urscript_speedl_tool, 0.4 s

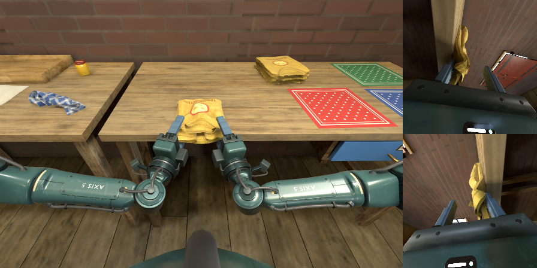R 53 344 401, -23 -10 97, -2 99 10, 65. L -58 341 400, 25 -10 96, -4 -99 -9, 65. Base. Head 0 42. Camera 1202, 0 67 74, 100 0 0

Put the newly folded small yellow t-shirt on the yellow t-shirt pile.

speedl(in_tool([0.002, -0.003, 0.014, -0.33, 0.00, 0.00]), a=5) # right
rq_move(117) # right
speedl(in_tool([0.003, 0.002, 0.016, 0.33, -0.01, 0.01]), a=5) # left
rq_move(116) # left
set_base([0.000, 0.000, 0.000])
set_head([0.00, 0.00])
